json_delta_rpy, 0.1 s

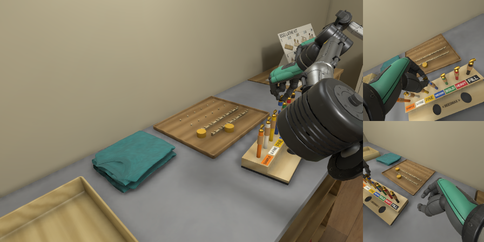R 609 -345 196, -19 54 -82, 94 34 0, 8, tips 15 30 124, 15 64 125, 6 44 74, -10 40 66, -22 39 59. L 552 -47 178, 6 -17 -98, -99 -16 -3, 0, tips 15 -39 124, 16 -56 125, 7 -45 62, -10 -42 56, -22 -42 51. Base. Camera 253 637 489, 66 -57 -48, -68 -73 -7

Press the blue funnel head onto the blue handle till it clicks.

{"left": {"grip": 0.01}, "base": {"forward": 0.5, "left": 0.0, "turn_left": 0.0}}
